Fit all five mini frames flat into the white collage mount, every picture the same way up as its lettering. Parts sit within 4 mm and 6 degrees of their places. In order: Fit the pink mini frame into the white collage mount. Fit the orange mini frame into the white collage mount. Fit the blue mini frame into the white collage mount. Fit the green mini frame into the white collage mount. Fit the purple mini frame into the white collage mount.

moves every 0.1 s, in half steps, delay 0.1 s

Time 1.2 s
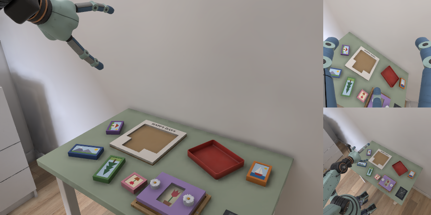C526 R452527414537550578590499457142t500418647i571541647m429541647e406485282

hold
B501500505
B503498518
B506497535
B509496550
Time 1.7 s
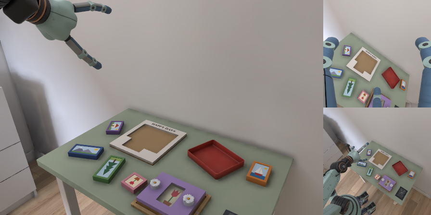C526 R450527416535550580592499461142t500418647i571541647m429541647e407485281

B510495559
B511494565
B511494566
B511495562
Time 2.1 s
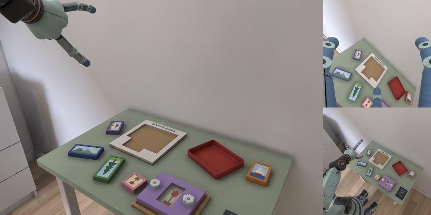C526 R438527422520550585597499478142t500418647i571541647m429541647e419485282

B509496550
B507497537
B503499521
hold
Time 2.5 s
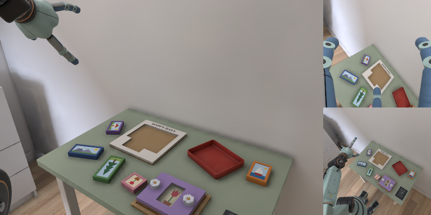C526 R428527425508550586600499492142t500418647i571541647m429541647e430485284

hold
hold
hold
hold
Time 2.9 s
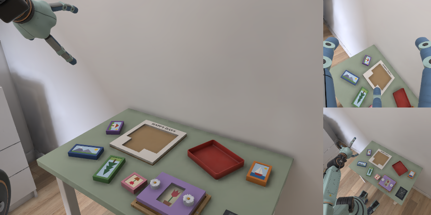C526 R427527425507550587600499492142t500418647i571541647m429541647e430485284

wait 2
R500506500e500506500
R500518500e501516502
R500530500e503528500
R500540500e504536502
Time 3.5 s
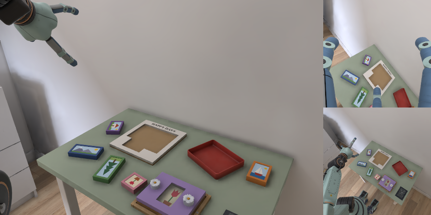C526 R427529425507550587600499492142t500418647i571541647m429541647e430487284

R500550500e504540502
R501550502e505540503
R501546502e507540502
R500540500e510542503
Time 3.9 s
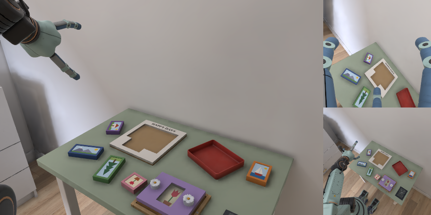C526 R427538425507550586600499492142t500418647i571541647m429541647e431495285

R500538500e512542503
R501538502e514544502
R501544502e515546503
R501542502e518548504
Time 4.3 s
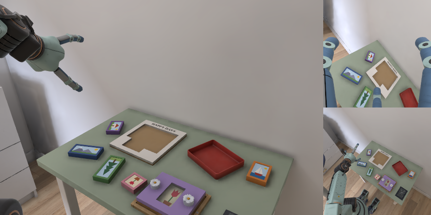C526 R428548425507550587600499492142t500418647i571541647m429541647e434504285

R500538500e522550503
R500540500e522550503
R500542500e524552504
R500538500e527552505
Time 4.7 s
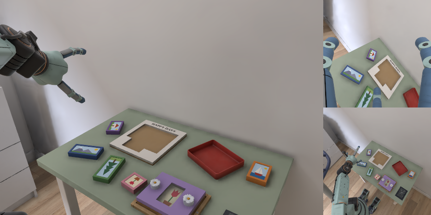C526 R428556425507550587600499492142t500418647i571541647m429541647e438515286

R500536500e528552503
R499538498e529552505
R499534498e532552505
R499524498e529546505
